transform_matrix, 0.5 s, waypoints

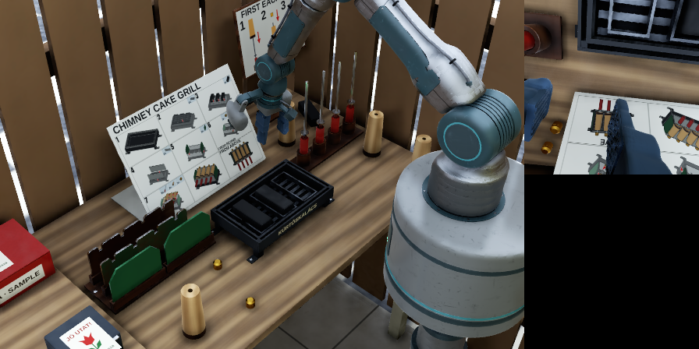R 581 -221 148, 15 -6 -99, 52 85 3, 56. Base. Camera -3 1202 1325, 29 -70 -65, -92 -38 0
matrix: -0.841 0.520 0.151 0.581 0.517 0.854 -0.061 -0.221 -0.160 0.027 -0.987 0.148; gripper: 0.056
base: 0.000 0.000 0.000

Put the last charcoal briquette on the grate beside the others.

matrix: -0.743 0.611 0.274 0.634 0.586 0.791 -0.176 -0.376 -0.325 0.030 -0.945 0.186
